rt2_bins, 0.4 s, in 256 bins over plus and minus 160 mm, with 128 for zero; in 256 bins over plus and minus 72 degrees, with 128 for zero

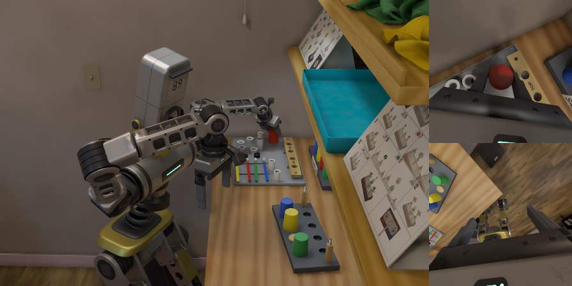R 367 -167 1230, 0 0 -100, 0 -100 0, 110. L 79 841 919, 10 57 -82, 98 -18 0, 48. Base. Camera 936 -1092 1932, -47 76 -46, 85 52 -1

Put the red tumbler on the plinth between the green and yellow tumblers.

0 128 128 128 128 128 128 0 168 65 148 128 128 105 147 128 128 128
